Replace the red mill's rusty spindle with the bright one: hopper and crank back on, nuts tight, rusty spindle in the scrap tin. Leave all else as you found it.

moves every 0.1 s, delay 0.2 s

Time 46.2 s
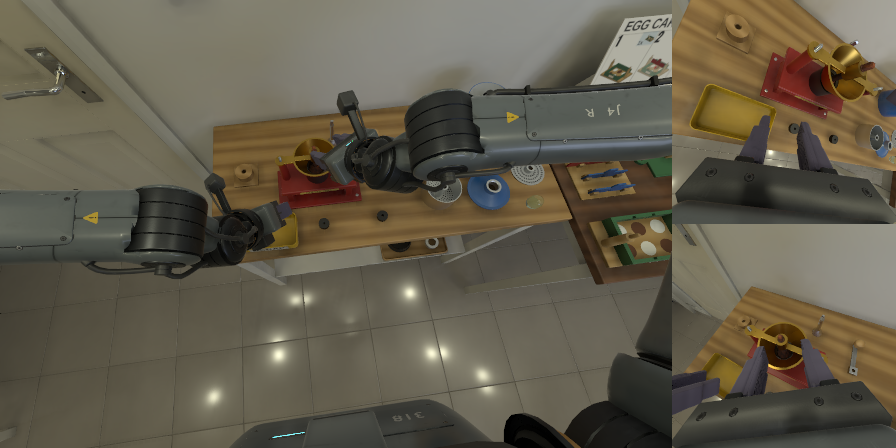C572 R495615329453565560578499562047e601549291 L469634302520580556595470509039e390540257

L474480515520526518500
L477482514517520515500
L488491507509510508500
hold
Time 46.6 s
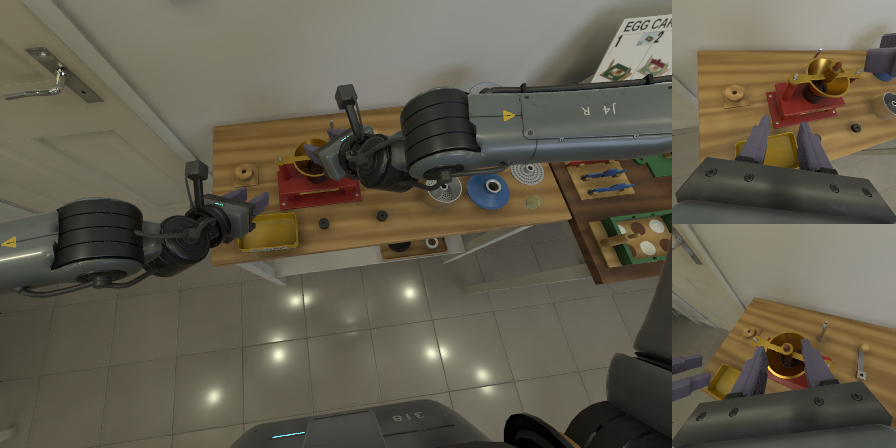C572 R494614329452564560579500562047e601549291 L458626308525568569595497468039e373548239

hold
hold
R500500500
hold
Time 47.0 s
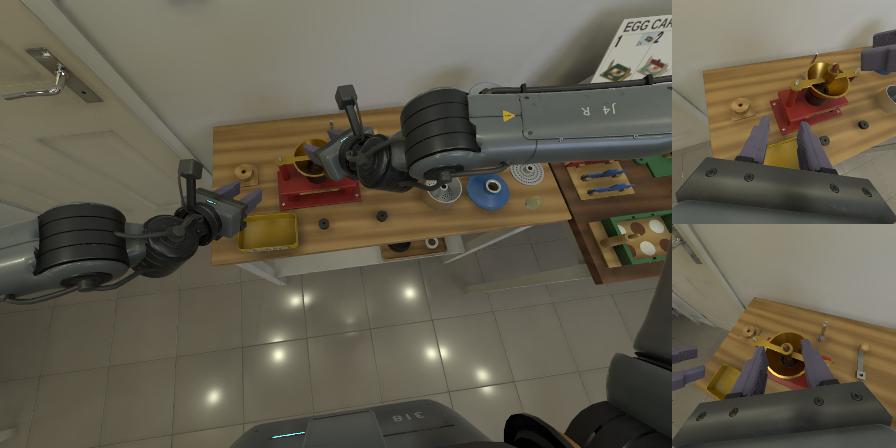C572 R494614329453564560579500562047e601549291 L457626309525567570594500466039e372549237

L500501500
L500501500
hold
hold
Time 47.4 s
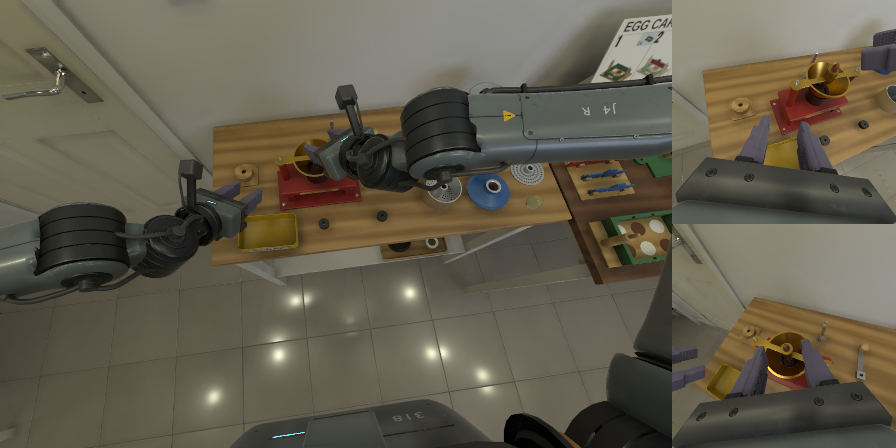C572 R494614329453564560579500562047e601549291 L457626309525567570594500466039e372549238

R495516507
R490531513
R489531513
R492524510 L500500500
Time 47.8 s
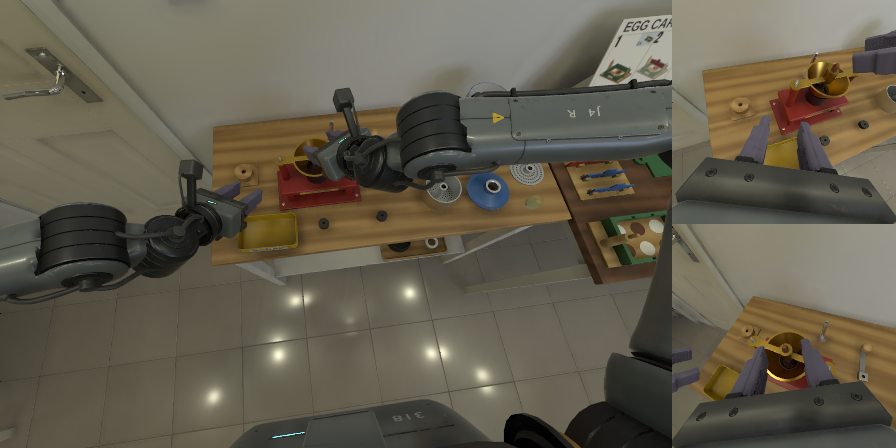C572 R492621332453564560579500562047e598554293 L457626309525567570594500466039e372549238

R495519508
R495515506
R497508503
R499502501
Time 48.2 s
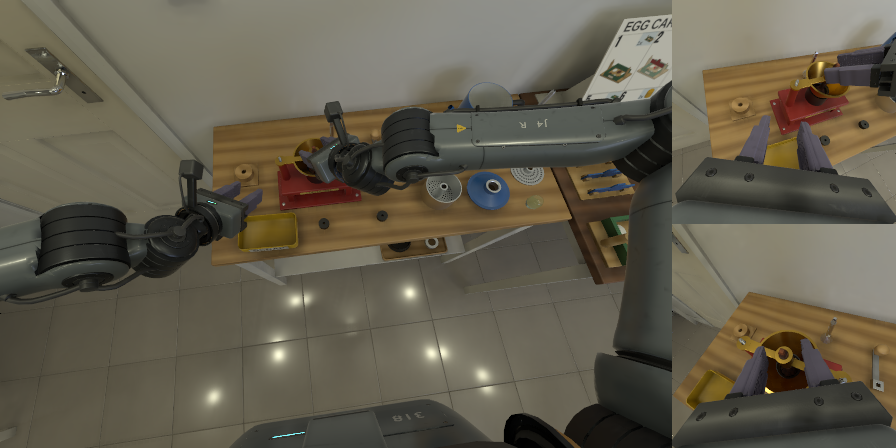C572 R489630336453564560579500562047e595560295 L457626309525567570594500466039e372549238

hold
R500500500500500500460
R500500500500500500460
R500500500500500500460
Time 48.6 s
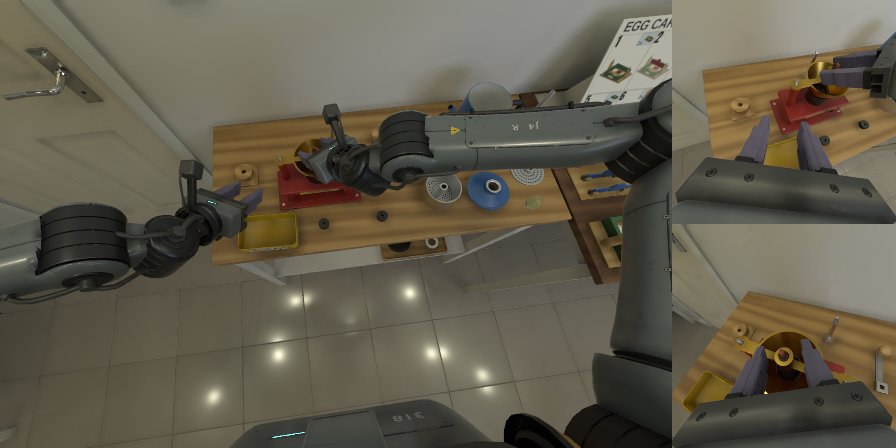C572 R489631336453564560579500562047e595561295 L457626309525567570594500466039e372549238

hold
R500500500500500500467
hold
hold
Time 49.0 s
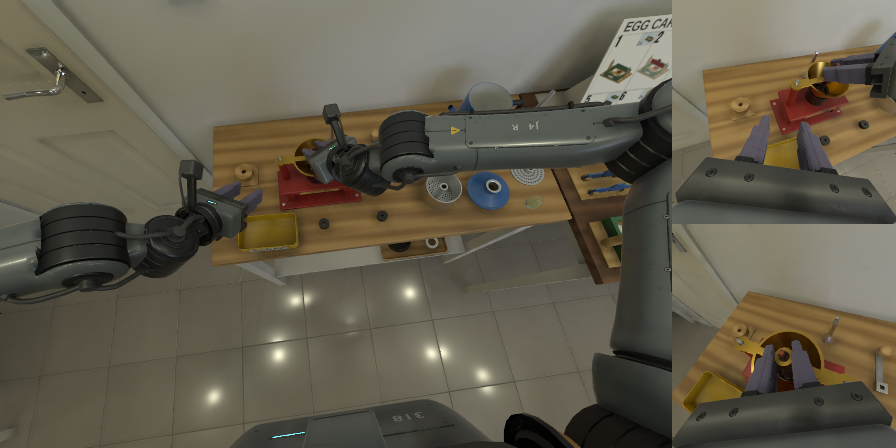C572 R489631336453564560579500562024e595561295 L457626309525567570594500466039e372549238

hold
hold
hold
R500492500e499492500
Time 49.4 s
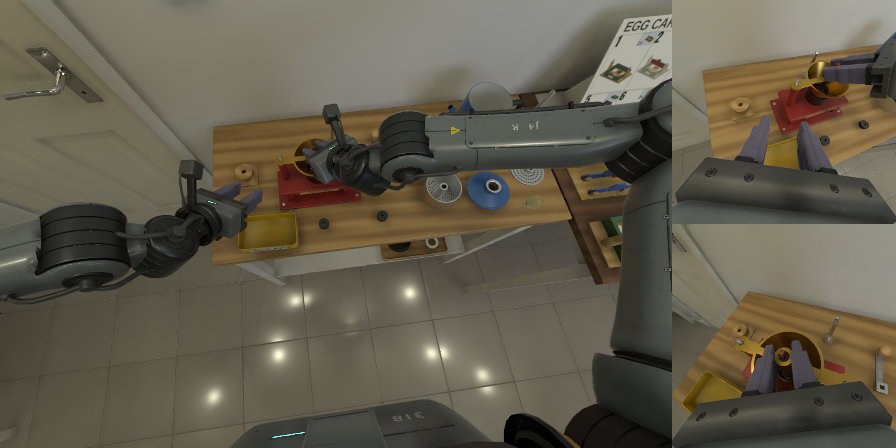C572 R489631336453564560579500562023e595561295 L457626309525567570594500466039e372549238

R500484500
R500478500
R500474500
R500465501
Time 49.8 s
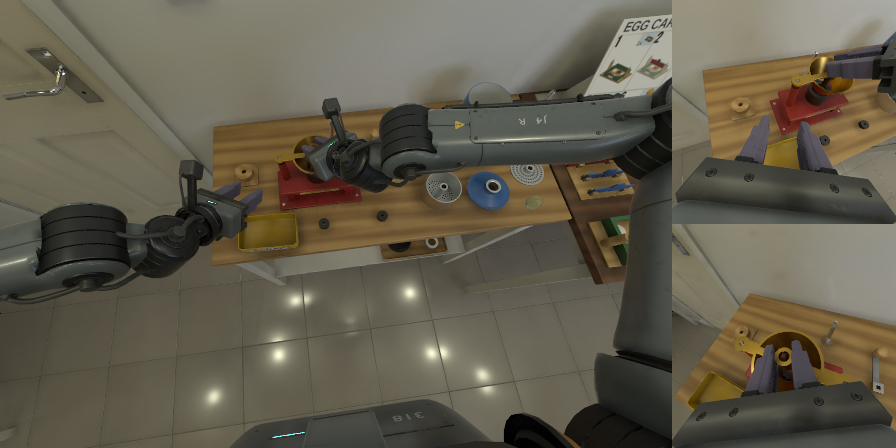C572 R489625336453564560579500562023e595557294 L457626309525567570594500466039e372549238

R501458501
R508456501e507474492
R516461502e516477488
R530476503
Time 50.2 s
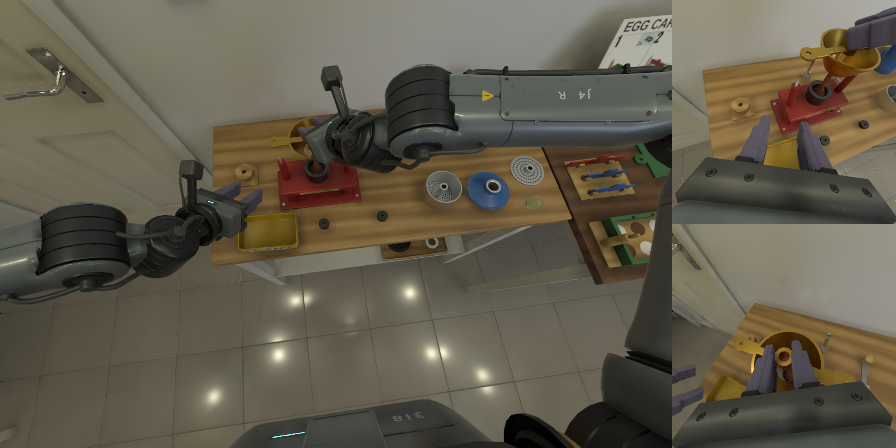C572 R491608336453564560579500562023e597547292 L457626309525567570594500466039e372549238

R543493503
R549500504
R549502504 L503501501
R548502504e541510471 L518503508503500499500e509509518
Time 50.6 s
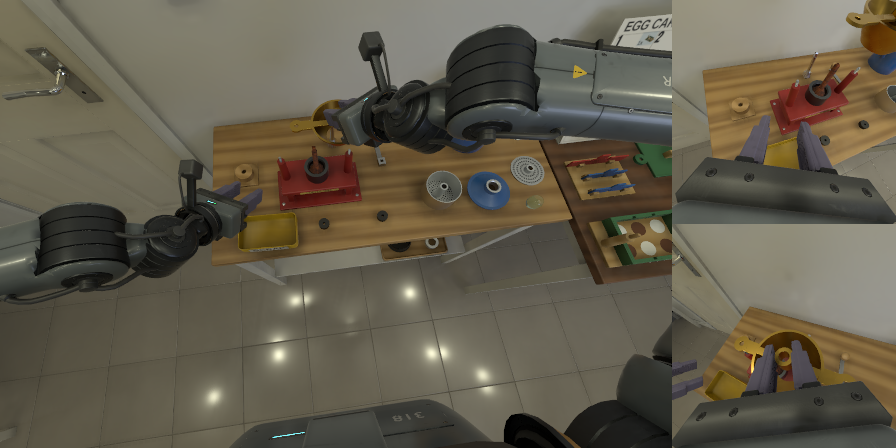C572 R508602338453564560579500562023e614547283 L457626309525567570594500466039e372549238

R548502505e538509468 L534504515507500498500e518515534
R550502505 L542505519509500497500e524516538
R546501504 L543505519510500496500e527516537
R527501502 L542505517509500496500e529516535
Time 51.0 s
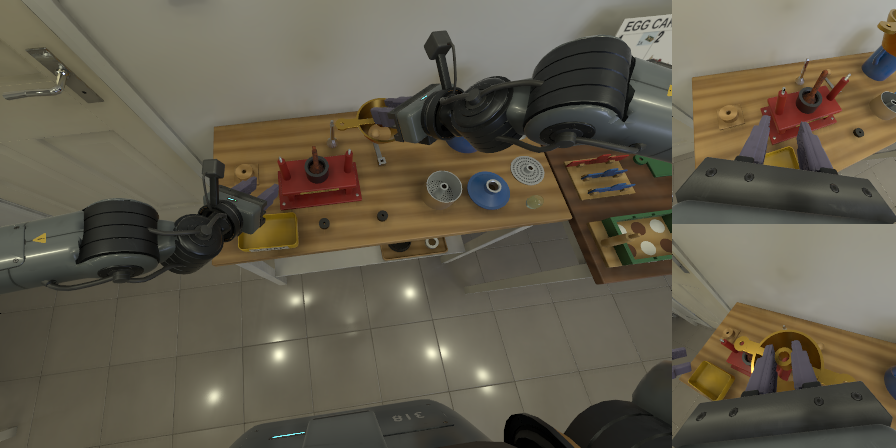C572 R529603340453564560579500562023e631552269 L470628314527560575594500466039e379554250

R508500501 L538505516508500497500e529515531
L522503511
L506501503
hold
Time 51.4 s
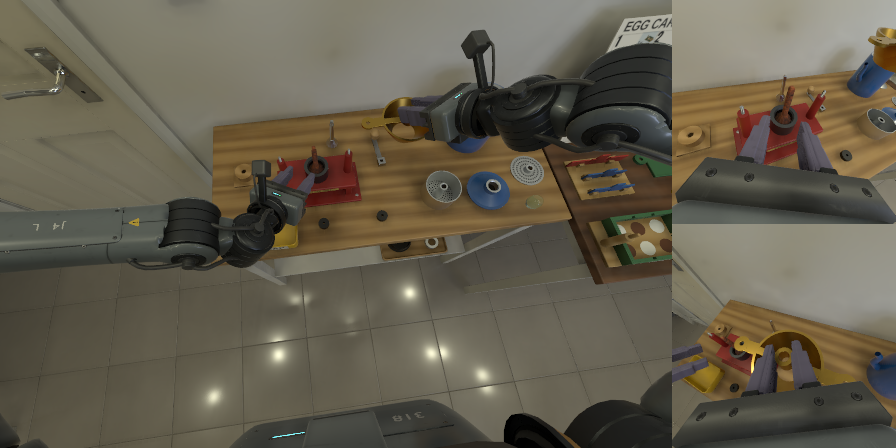C572 R537603340453564560579500562023e636554264 L485630321529550581594500466039e391560263

hold
hold
hold
L505509514
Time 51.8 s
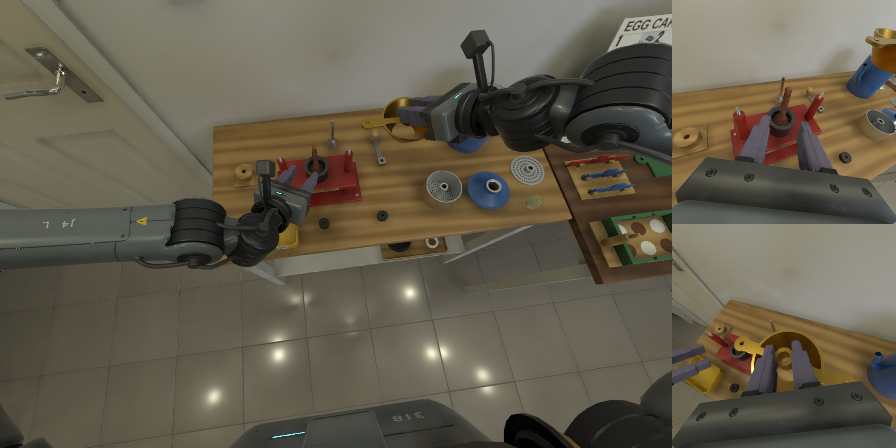C572 R536603340453564560579500562023e636554264 L485630321530550581594500466039e391560263

L510517527
L511516527
L508512521
L505510515
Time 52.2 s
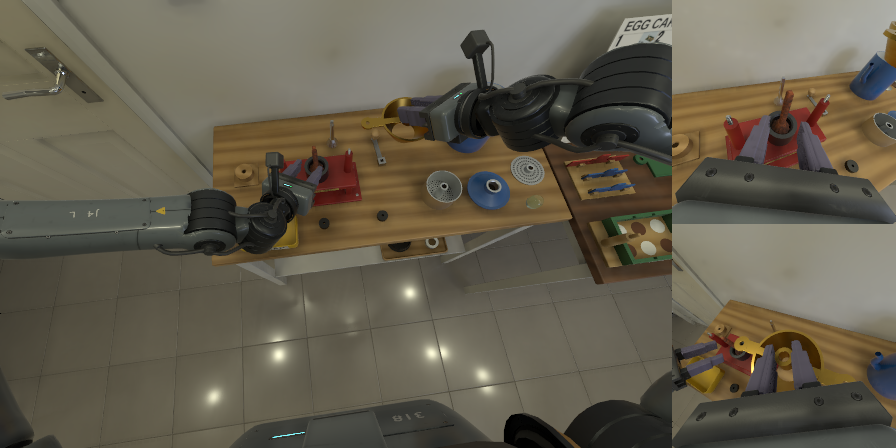C572 R536603340453564560579500562023e636554264 L489635329530550581594500466039e396563267

L504507512
L503504508
hold
hold
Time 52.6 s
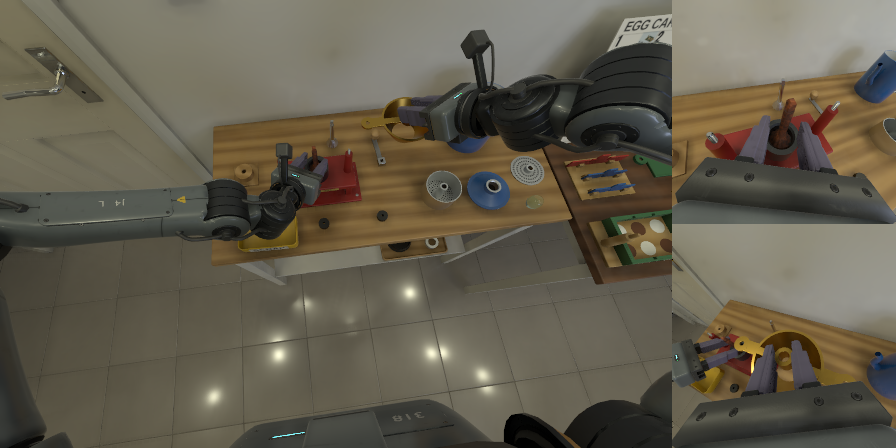C572 R536603340453564560579500562023e636554264 L491638335530550581594500466039e399565269

L499500499500500500461
hold
L500500500
hold
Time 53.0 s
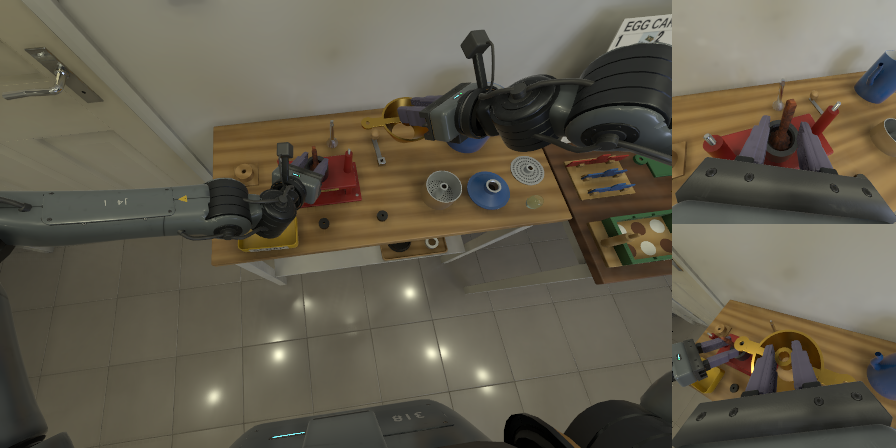C572 R536603340453564560579500562023e636554264 L490639335530550581594500466031e399565269

hold
hold
hold
hold
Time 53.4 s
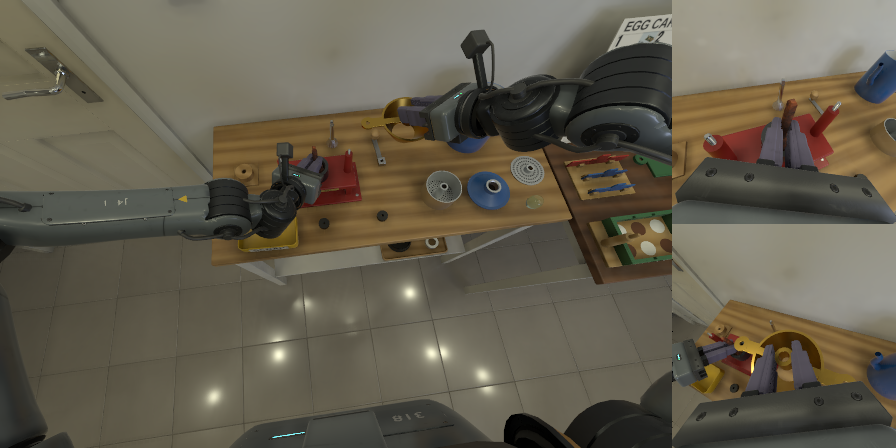C572 R536603340453564560579500562023e636554264 L490639335530550581594500466010e399565269

hold
hold
L500492500
L500485500
